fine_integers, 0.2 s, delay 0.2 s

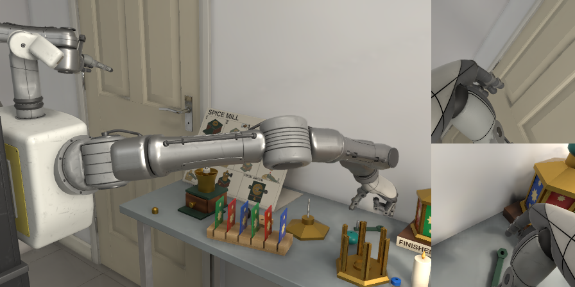R 750 -579 70, 24 35 -90, 55 -82 -17, 65, tips 10 -4 134, 16 107 135, 7 47 80, -11 44 71. L 576 419 406, 94 -4 -33, -5 -100 -2, 104, tips 9 10 133, 25 -112 135, 7 -113 135, -11 -113 131. Base. Camera -516 -1054 690, 73 61 -31, 64 -77 0
74975,-57940,7013,-27138,-7699,-4856,6528,961,-436,13372,1596,10744,13528,696,4681,7978,-1059,4356,7130,57614,41864,40569,25452,-797,18141,10370,877,988,13310,2492,-11247,13484,653,-11253,13532,-1134,-11325,13128,0,0,0

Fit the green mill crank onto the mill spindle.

74958,-57681,7042,-27134,-7702,-4850,6510,891,-445,13361,1601,10739,13530,698,4674,7972,-1060,4356,7113,57605,41872,40568,25440,-789,18150,10370,878,986,13311,2493,-11248,13484,653,-11251,13532,-1134,-11325,13128,3,-13,1
